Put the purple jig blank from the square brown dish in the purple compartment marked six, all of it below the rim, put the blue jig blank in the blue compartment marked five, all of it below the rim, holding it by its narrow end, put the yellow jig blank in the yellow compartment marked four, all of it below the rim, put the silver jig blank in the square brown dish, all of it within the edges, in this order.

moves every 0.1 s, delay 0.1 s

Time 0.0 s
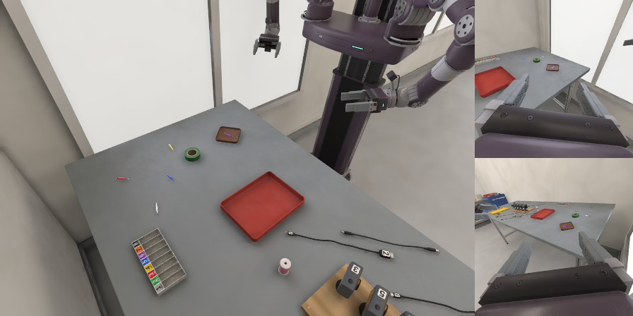C544 R532631568477518405403496523094e546552624 L597632462402518512515516597094e655557431

hold
B501503502
B504511506
R501499499 L501500499 B508523512
B511534518
B514544523
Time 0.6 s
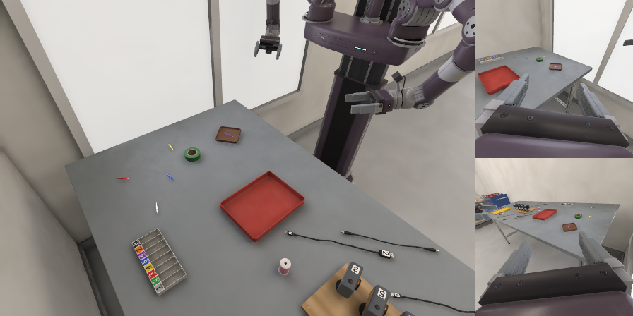C544 R534632560479518404402497521094e547552618 L602631456402519509513517598094e659557427

B517552527
B518558531
B519562533
B520563533
B520563533
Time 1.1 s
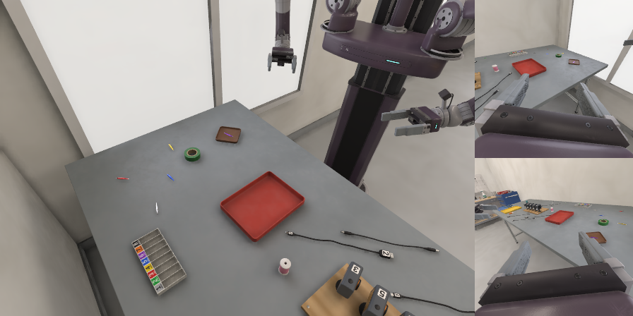C544 R549631522490518402401496510094e554552584 L628632425402519499502517599094e686557405

B518560532
B517554529
B515546525
B512537520
B508527514
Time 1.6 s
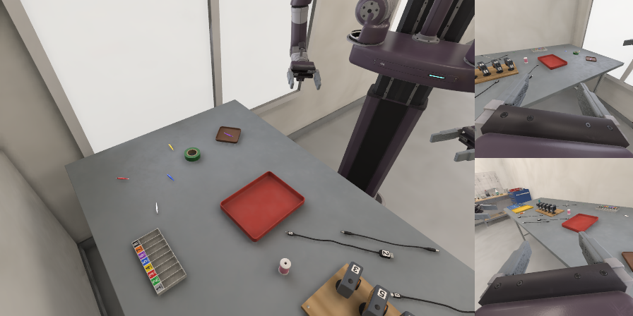C544 R568631486500519402400496499094e566552547 L656632398402518489492516598094e716557385

B505515508
hold
hold
hold
hold
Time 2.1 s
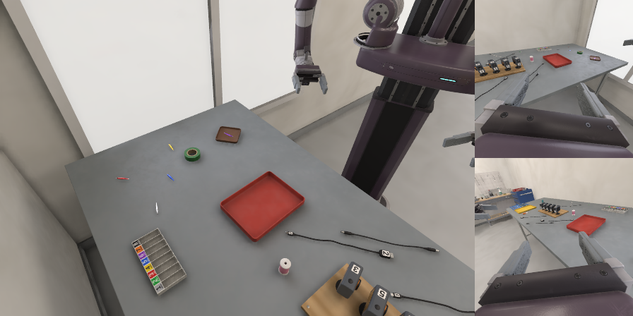C544 R571632481502518402400496497094e570552539 L661632395403519487490517598094e724557380

hold
hold
hold
hold
hold
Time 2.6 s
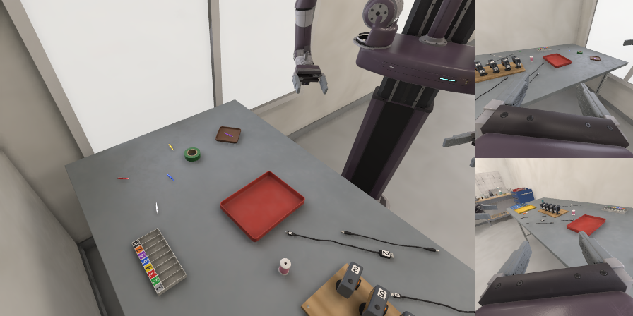C544 R571631480502518402400496497094e570552539 L661632394403518487490516598094e725557380

R498500500501502501500
R494501499503505502500
R486503497505510503500
R477505496507514504500
R464506497508516504500
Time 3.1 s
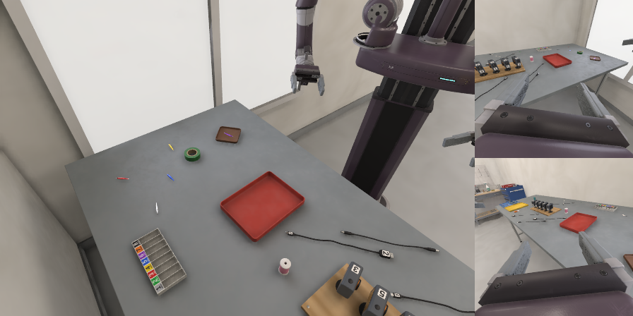C544 R566632480491523403401493507094e570551538 L661632395403518486490517598094e725557380

R452507500508516504500
R444507502508515505500
R440506503507515505500
R439506505507515505500
R441506507507516504500
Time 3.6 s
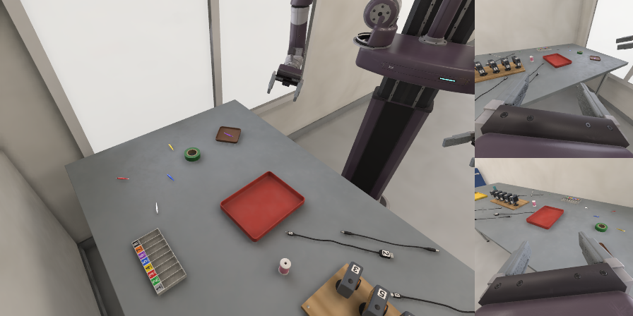C544 R539636480464534413407483532094e566548530 L661632394403519486490517598094e725557380

R444506508507517505500
R448507509507518505495
R450507509507519505500
R453507510507520505496
R456507511506520505500
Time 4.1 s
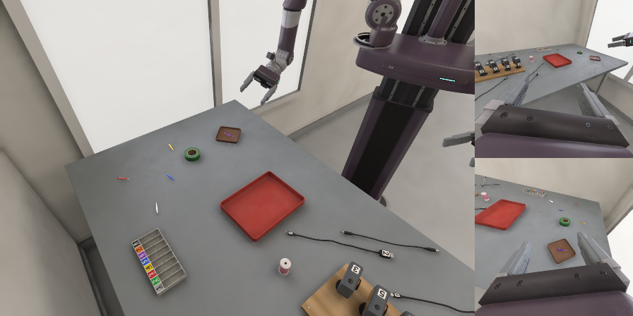C544 R510640484437539433422471556085e560549521 L661632394403519486490517598094e725557380

R458507511506520505495
R461507511505520504500
R464507512504520504495
R468508512503520503500
R471508511503521503496
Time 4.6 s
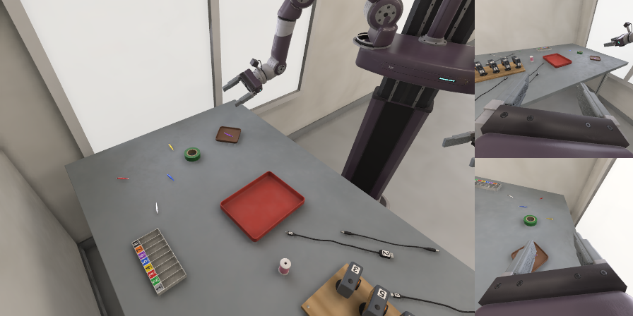C544 R489644490416538462448461576075e556555511 L661632394403519486490517598094e725557380

R474506510502521502500
R478504509501521502495
R482501507500520501500
R486499506498520501497e502506476 Le500500499
R490499505497521501500
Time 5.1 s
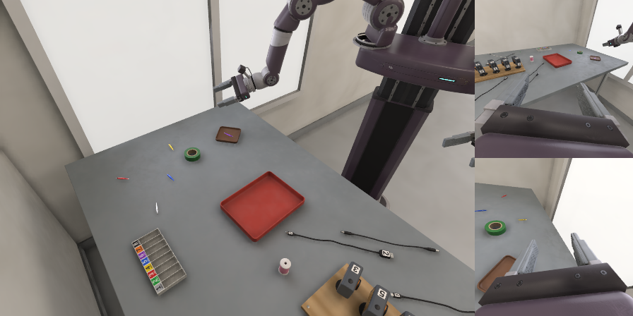C544 R477646495407535494479459589063e554561500 L661632394403519486490517598094e725557380

R494500503496521500500
R498501500496520499500
R502503497495519498497
R506505494493519498500
R509507492492518497500
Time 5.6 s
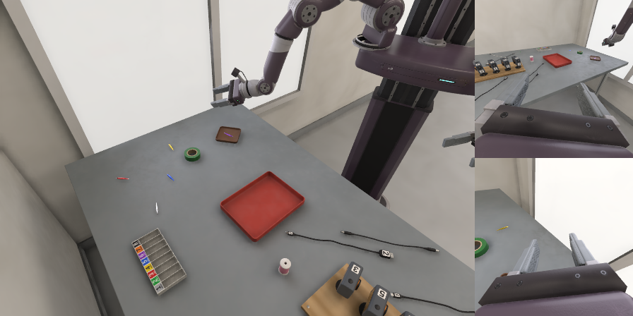C544 R475648495411538524511467594060e554563488 L661632394403519486490516598094e725557380

R514510488491518497500
R520512482490517496500
R529513474490516496500
R537515468490514496500
R539517465489514496500
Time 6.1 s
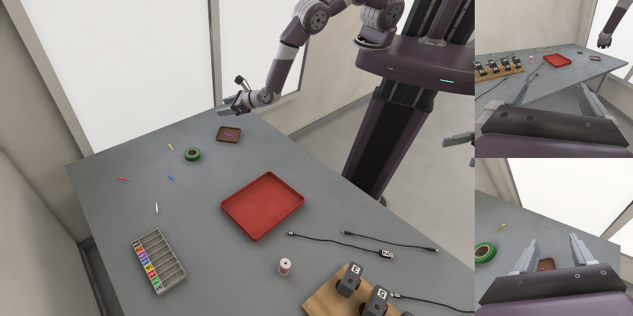C544 R485654485423549541538483591060e556563474 L661632394403519486489517598094e725557380

R535517466488514495500
R522515473488513494500
R508513483488512494500
R499510491490509496500
R496505497493506497500
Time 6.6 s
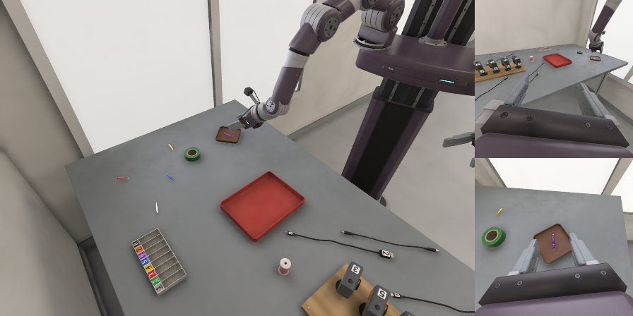C544 R497663471438564545557497582060e561564461 L661632394403518487490516598094e725557380

R497502500496503498500
R499501501498501499500
R500500501
hold
hold
hold
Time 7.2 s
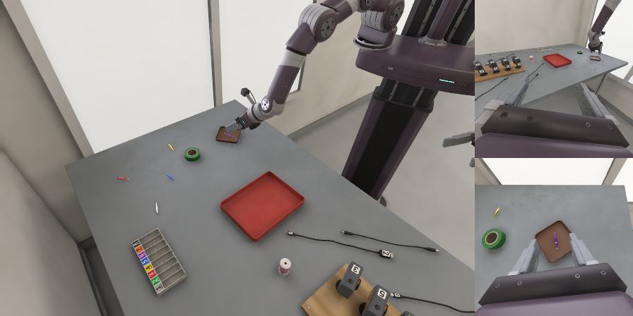C544 R496664470442568544560500580060e559565462 L661632394403519487490516598094e725557380

hold
R501498501
hold
hold
R501499501
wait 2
R495504505499500500497
R490510509499500500463
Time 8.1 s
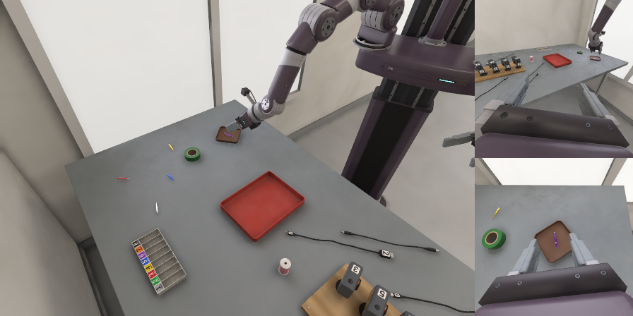C544 R496664470441568544560500580060e559565462 L661632394403519487490516598094e725557380

R488519510
R489524509500500500493
R493522505
R498517502
R500511501
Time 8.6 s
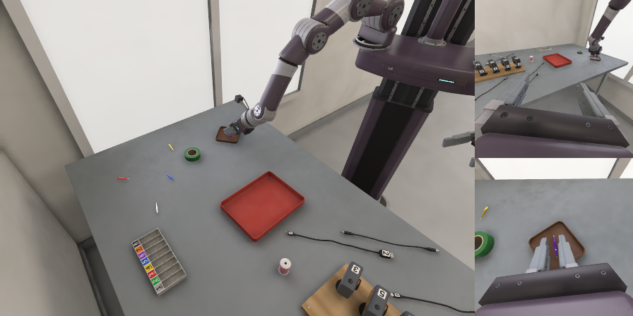C544 R490674474442568544561500580021e556575465 L661632394403519486490516598094e725557380

R500507501
R501504501
R501502501
hold
hold
R501500500
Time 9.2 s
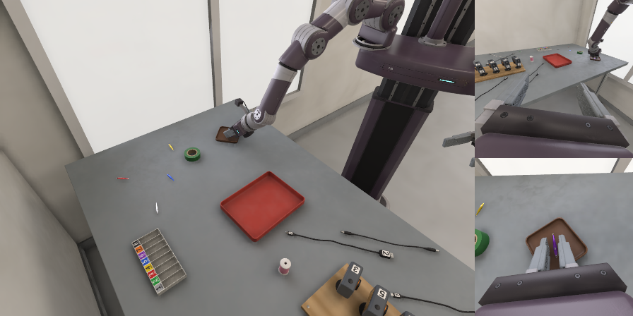C544 R490678474442568544560500580021e557580466 L661632394403518487490516598094e725557380

R501499501500499500491
R501498501
hold
hold
R500499501500501500488
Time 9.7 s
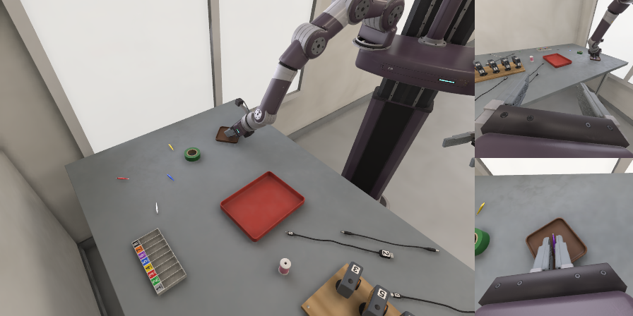C544 R490677474441568544560500580012e557579466 L661632394403519487490516598094e725557380

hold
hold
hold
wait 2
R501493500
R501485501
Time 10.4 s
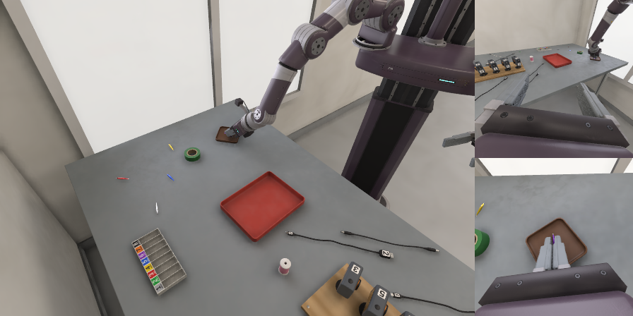C544 R490677474442568544560500580006e557579466 L661632394403519487490516598094e725557380

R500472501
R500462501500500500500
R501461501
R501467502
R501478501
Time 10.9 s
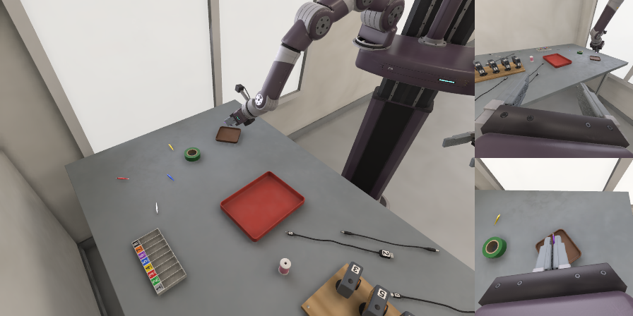C544 R490661474441568543560501580007e557565466 L661632394403518487490516598094e725557380

R500488501
hold
hold
hold
hold
B502499500
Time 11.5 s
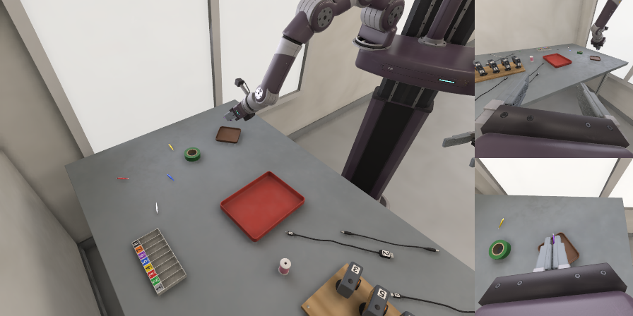C544 R490657474441568544560500580006e557559466 L661632394403519487490516598094e725557380

B507495500
B515489500
B523483500
B530478500
B537473500
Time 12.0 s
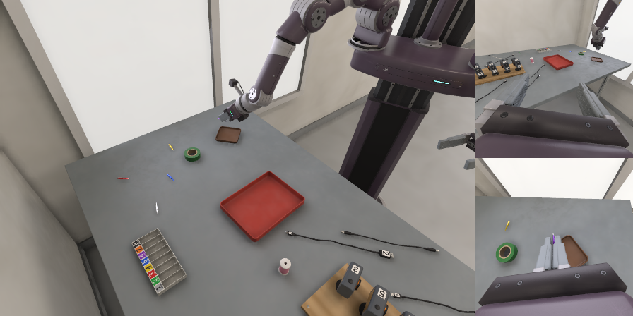C544 R483657471441568544560501580006e551559463 L653632391403518486489517598094e718557377

B543468500
B548465500
B552462500
B555460500
B556459500
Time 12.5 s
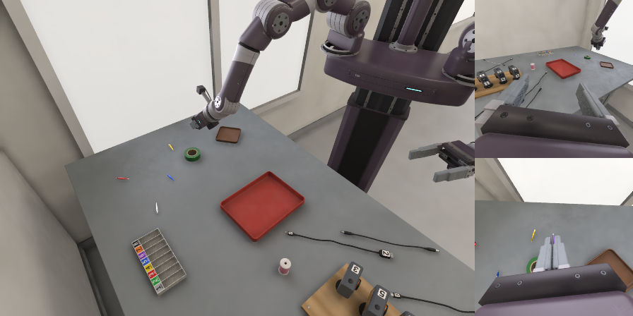C544 R454657459441568544560500580006e524559452 L625632379403518487490516598094e691557366

B557459500
B556459501
B554460501
B551462500
B547466500
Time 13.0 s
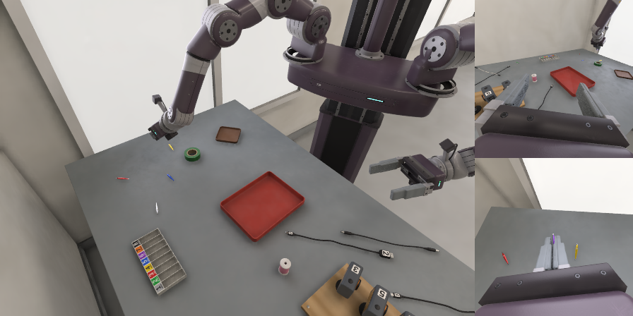C544 R420657444441568544560500580006e490559437 L591632364403519486489516598094e658557351

B542469500
B537473500
B530478500
B522484500
B514490500
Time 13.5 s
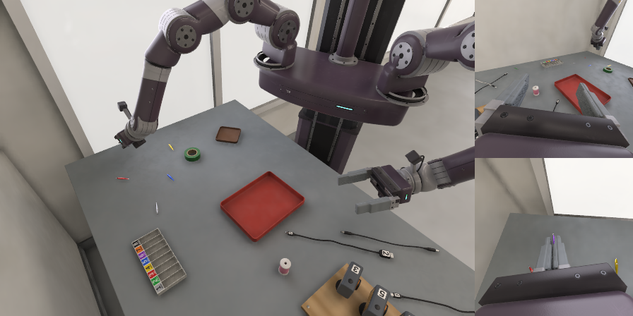C544 R397658434442568544560500580006e466559427 L568632354403519486489516598094e634557341

hold
hold
hold
hold
hold
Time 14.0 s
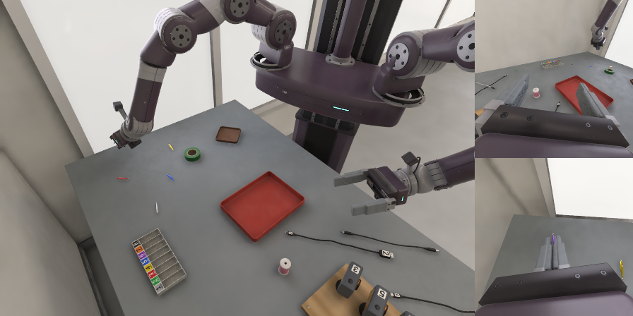C544 R396657434441568544560501580006e462559425 L566632354403518486489517598094e630557339

hold
hold
hold
hold
hold
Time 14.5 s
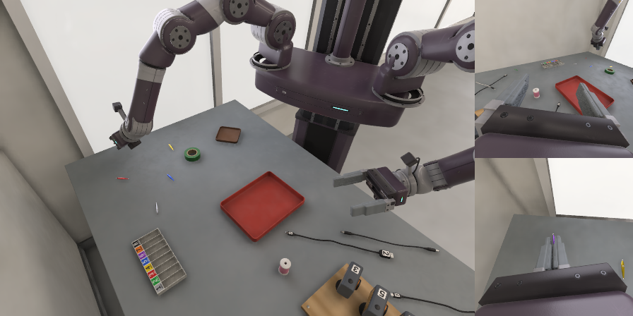C544 R395657433441568544560500580006e462559425 L566632353403518486489516598094e630557339

hold
R503497495500498500500
R507495488499495499500
R514493477498490498500
R520492467498486497500
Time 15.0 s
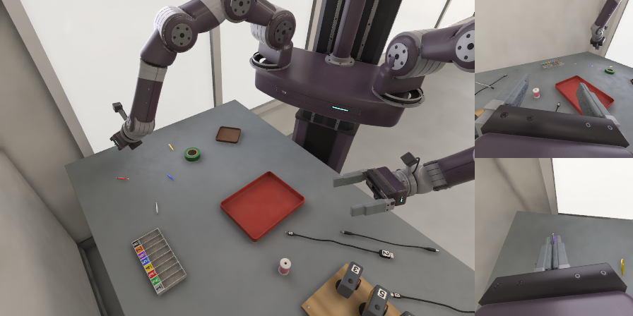C544 R397656430440569540556500583006e463558424 L566632353403519486489516598094e630557339

R523493460498483496500
R523495457498482495500
R523497456499481495500
R524498456499481496500
R525499456498481496500
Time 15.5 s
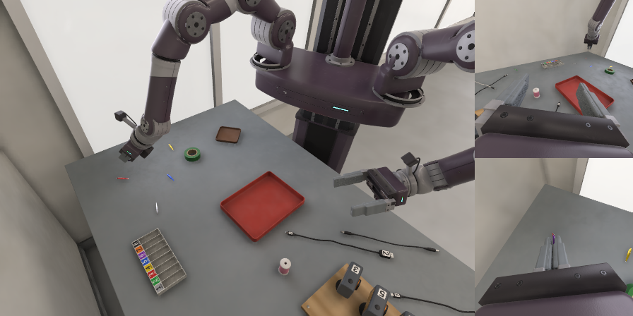C544 R408653407435574518527500596006e471550417 L566632353403518486489516598094e630557339

R525501456499482495500
R524502456499482495500
R524502455499481495500
R524503455500481495500
R524505455500481495500
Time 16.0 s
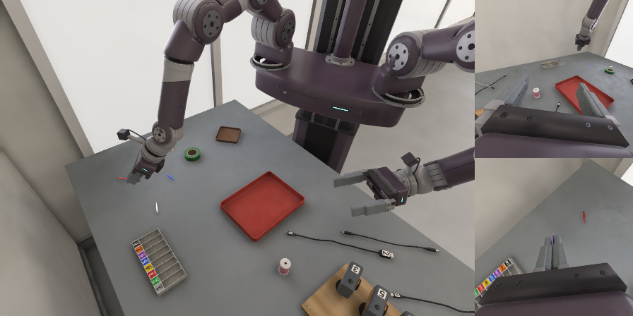C544 R421654383439579496494500600006e479548410 L566632353403518486489516598094e630557339

R525507455500481495500
R525507455500481495500
R525509456501481495500
R524511457501481496500
R522513460501482496500
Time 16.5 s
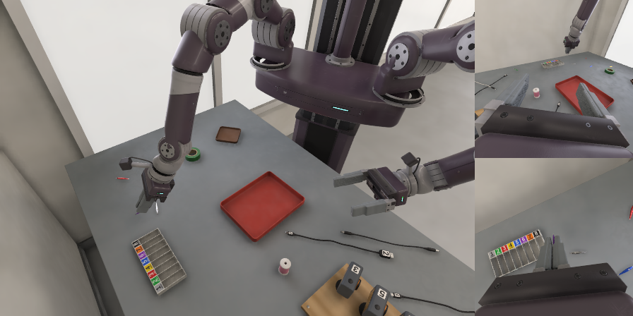C544 R434659359450584480461499592006e484550402 L566632353403518486489516598094e630557339

R520513465500484496500
R515510474500488497500
R509507484500492499500
R504504492
R502502496500498499500
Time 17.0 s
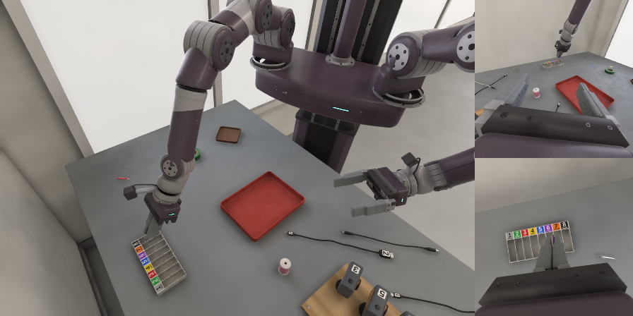C544 R442664345459586471442499581006e486556395 L566632353403518486489516598094e630557339

R501500499
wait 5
R500499502
hold
hold
hold
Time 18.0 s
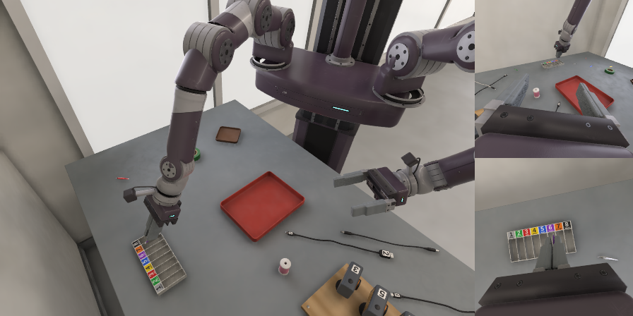C544 R442665344460587471441500581006e486557394 L566632353403518486489516598094e630557339

R501507499
R501515496499499501500
R501518496
R500517498
R500514500
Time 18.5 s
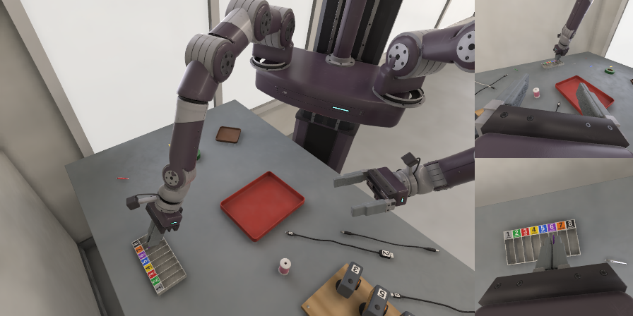C544 R442671342459586470440500580006e486563393 L566632353403518486489516598094e630557339

R500509501
R500504501
R500502501
R500501501
hold
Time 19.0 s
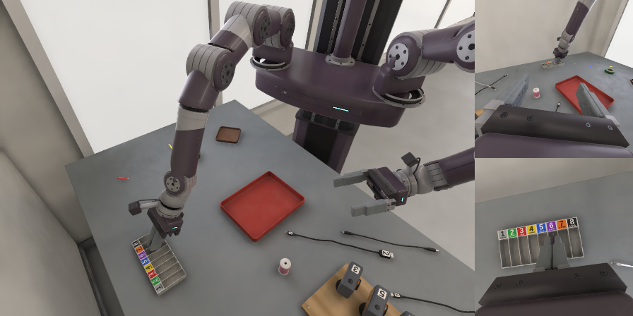C544 R442675342459586470440500580006e486568393 L566632353403518486489516598094e630557339

hold
hold
R500499502500500500510
R500499502500500500509
hold
hold
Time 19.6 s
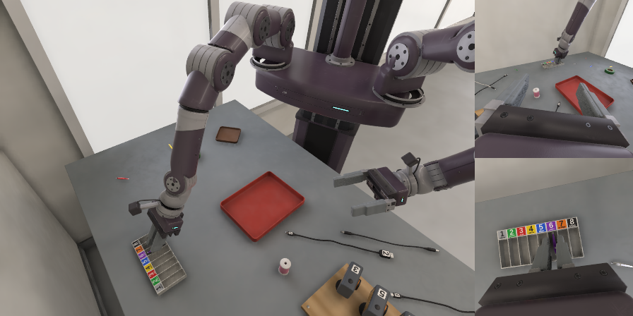C544 R442675342459586470440500580015e486568393 L566632353403518486489516598094e630557339

R500495502
R500489503500499500500
R500483506500495499500
R501481511501489498500
R501480515502485497500
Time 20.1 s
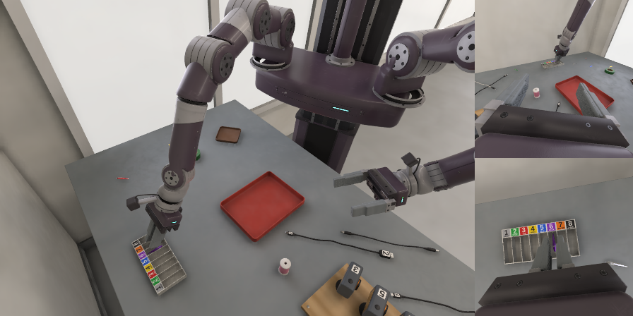C544 R442670343461587468436500577015e486564394 L566632353403518486489516598094e630557339

R501481520503482497500
R501484523503481497503
R501488526503481497500
R501491527503481497505
R501492528503481498500
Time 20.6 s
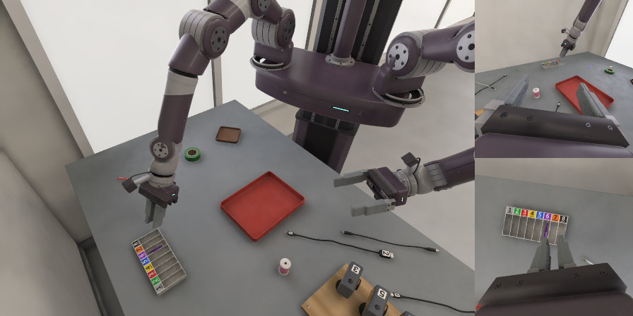C544 R442662354476590462415500552023e482554405 L566632353403518486489516598094e630557339

R500494528503481498505
R501496528503481498500
R501497528504481498506e492496518
R501498529504481499500
R501499530504481499505
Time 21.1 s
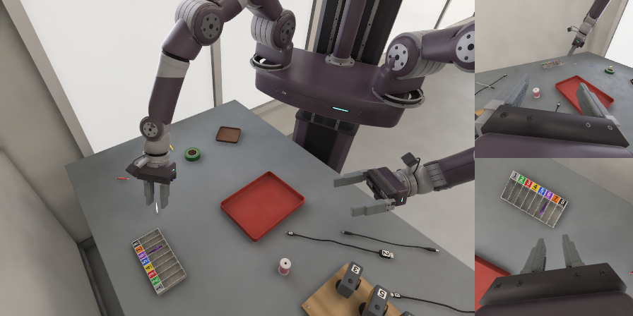C544 R442660368492592462402499520034e479551416 L566632353403518486489516598094e630557339

R501500529503481499500
R501502529504481499504
R500502529504481500500
R500503529504481500500
R501504529503481501500
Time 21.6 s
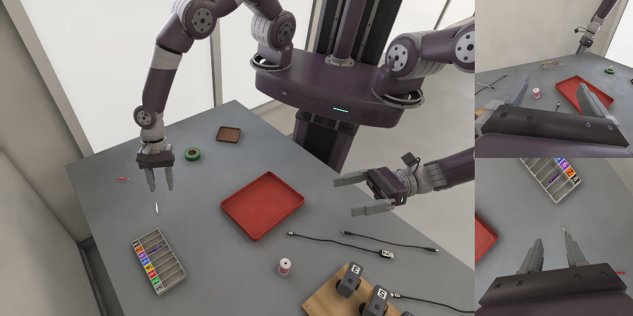C544 R443661383504595468401499485043e475550424 L566632353403518486489516598094e630557339

R501506529503481501500
R501507528503482501500
R501508528504482501500
R501509527504481501500
R501511527503482501500
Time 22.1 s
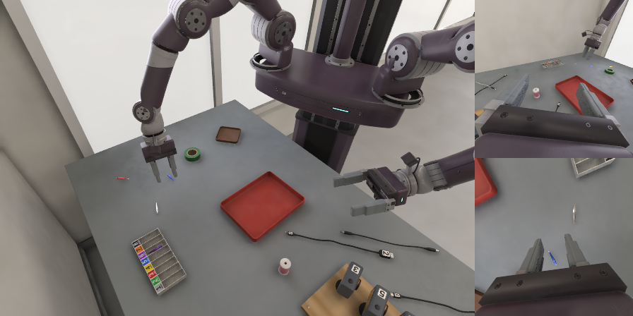C544 R443665398512597477412499453043e471552430 L566632353403518486489516598094e630557339

R501512524503483502500
R501511519502486502500
R501508513502490501500
R500505508501494501500
R500502504
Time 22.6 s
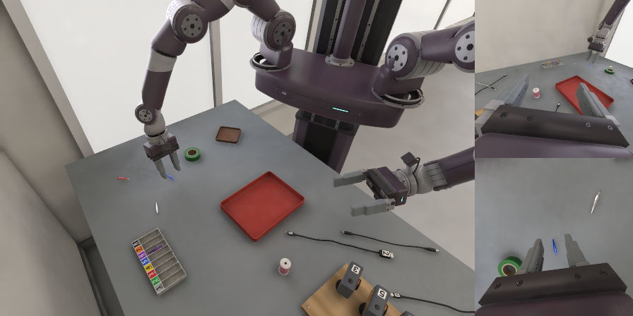C544 R443670408514598484427500432043e469555433 L566632353403519486489516598094e630557339

R501501503500499500500
hold
hold
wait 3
R501499499
hold
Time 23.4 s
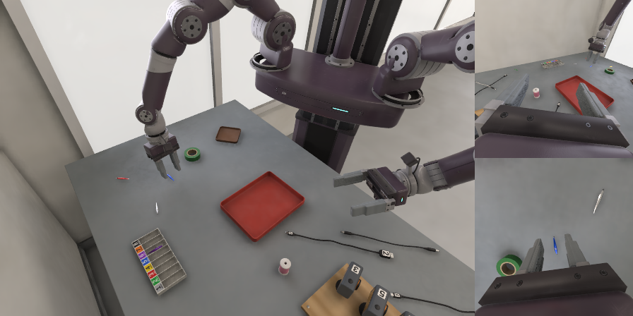C544 R443671409514598484428499431043e469556433 L566632353403519486489516598094e630557339

hold
hold
R503507499500500500492
R505514498500501500478
R504518498
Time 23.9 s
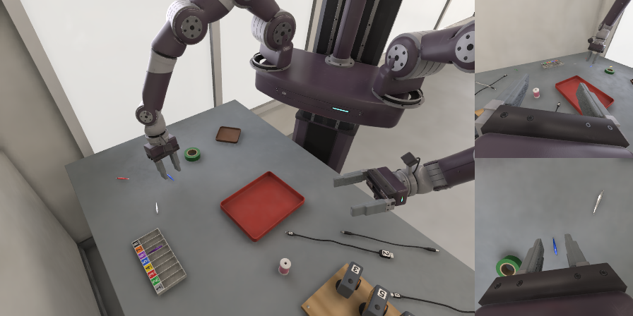C544 R444672408514598484428500431036e469557432 L566632353403518486489516598094e630557339

R502517499
R502514500500500501500
R501509500
R501505500
R500502500
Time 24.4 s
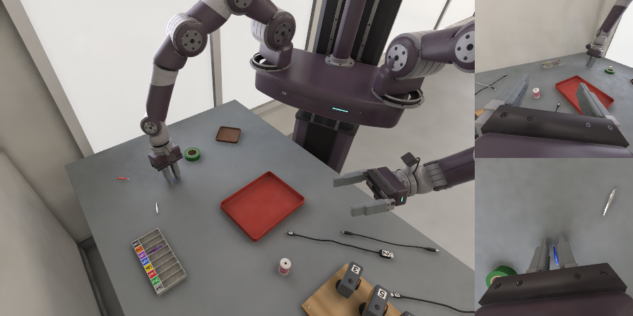C544 R445680407514598485427500431021e468564431 L566632353403519486489516598094e630557339

R500501501
hold
hold
R500500502
R500499503500500500492
hold
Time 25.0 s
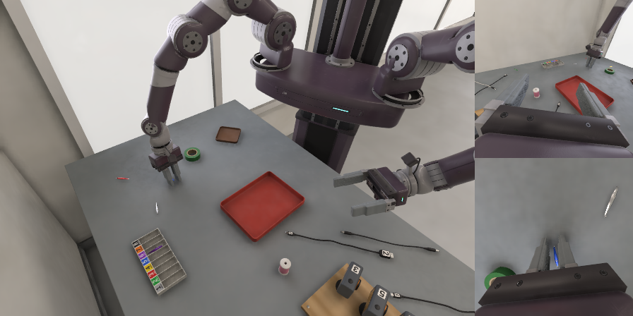C544 R445681407513598484427499431021e468564431 L566632353403518486489516598094e629557339

hold
hold
R501499501500500500487
hold
hold
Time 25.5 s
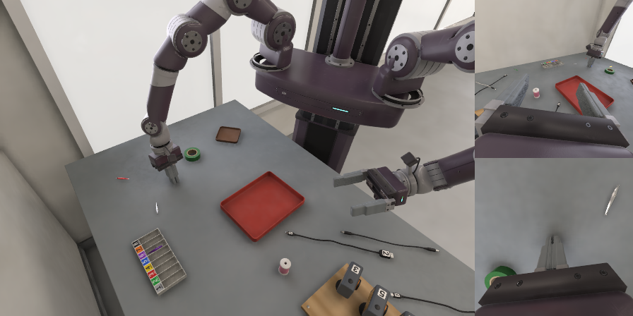C544 R445681408514598485427499431003e468564431 L566632353403518486489516598094e630557339

hold
R500492499
R500484498499502499500
R500479494498508498500
R500477490496513496500
R500476485495516496500
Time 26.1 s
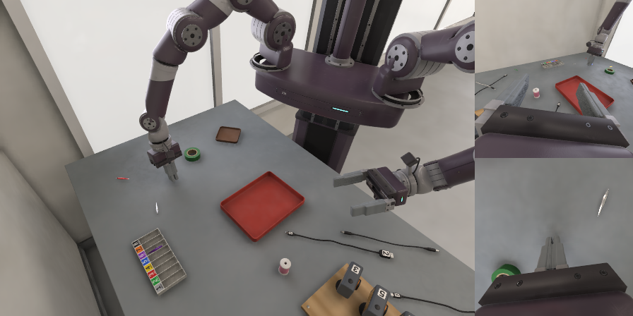C544 R445675406514598483424499435003e469560432 L566632353403518486489516598094e630557339

R500477481494518496500
R500480478494518496500
R500482476493518497500
R500485474493518498500
R499487473494518498500
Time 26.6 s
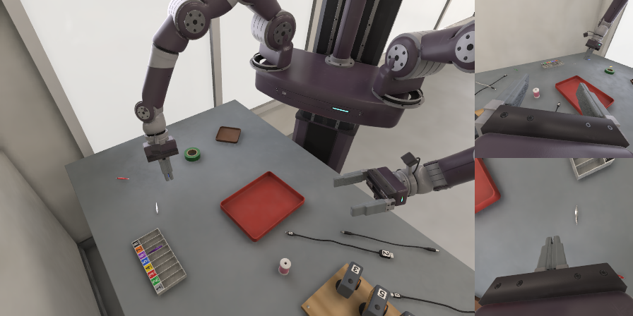C544 R444664395512594468407499462003e471552431 L566632353403518486489516598094e630557339

R500489472494518498500
R500491471494518499500
R499493470495518500500
R500495471496518500500
R500496471496519501500
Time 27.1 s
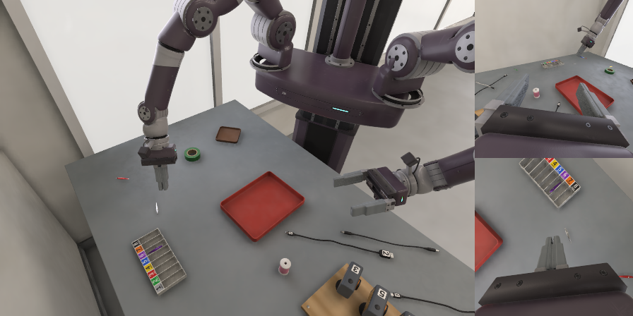C544 R444659382504590457400500492003e476550427 L566632353403519486489516598094e630557339

R499497470496519501500
R499498470497519501500
R500500470498519501500
R500501470499519502500
R500503470499519502500
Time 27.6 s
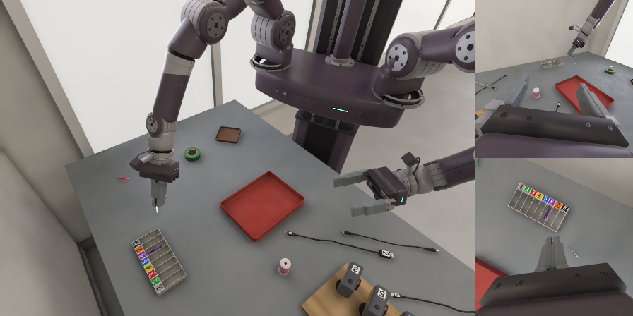C544 R444658364486587453405500530003e482552418 L566632353403519486489516598094e630557339

R499504470499519501500
R499505471499519501500
R500506472500519501500
R500507472500519501500
R500509474501518501500
